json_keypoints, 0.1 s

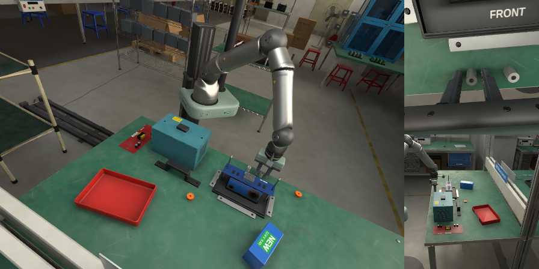R 569 79 18, 0 0 -100, -74 -67 0, 30. Base. Camera 949 -491 662, -67 39 -63, 37 91 17
{"arm": {"points": [568.7, 79.4, 137.8, 587.2, 95.9, 17.8, 550.3, 62.6, 17.8]}, "base": [0.0, 0.0, 0.000]}

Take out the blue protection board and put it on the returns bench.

{"arm": {"points": [569.4, 79.2, 155.8, 588.2, 95.8, 35.8, 551.3, 62.4, 35.8]}}
